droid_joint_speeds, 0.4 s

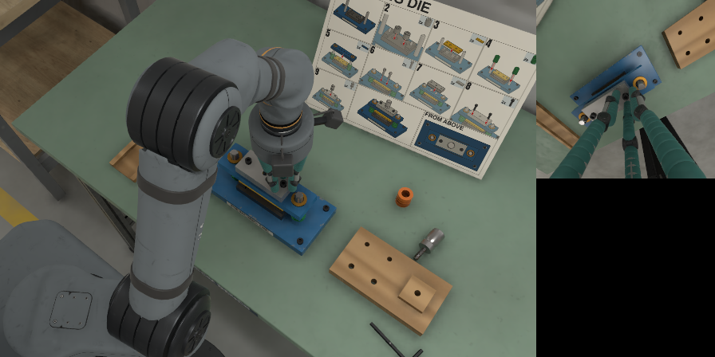R joints 57 -66 22 114 -13 50 167, 470 -81 123, 0 0 -100, 14 -99 0, 21. Torso joints 784. Camera 111 -365 970, 36 32 -88, 61 -79 -4

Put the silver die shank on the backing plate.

[-0.01, 0.11, -0.08, -0.12, -0.06, 0.23, -0.30, 0.83, 0.000]
